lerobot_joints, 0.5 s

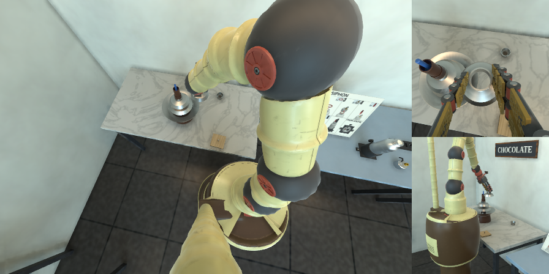R joints -30 12 11 123 -80 18 -74, 575 220 393, 58 -1 -82, -2 -100 0, 44. Torso joints 319. Camera 32 193 1064, 36 -1 -93, -1 -100 0
{"j1.pos": -30.2, "j2.pos": 11.9, "j3.pos": 11.0, "j4.pos": 122.5, "j5.pos": -79.9, "j6.pos": 17.9, "j7.pos": -74.4, "grip.pos": 34, "t1.pos": 319.3}

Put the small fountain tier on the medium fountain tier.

{"j1.pos": -35.9, "j2.pos": 21.8, "j3.pos": -0.1, "j4.pos": 114.4, "j5.pos": -55.7, "j6.pos": 19.7, "j7.pos": -101.4, "grip.pos": 27, "t1.pos": 319.3}
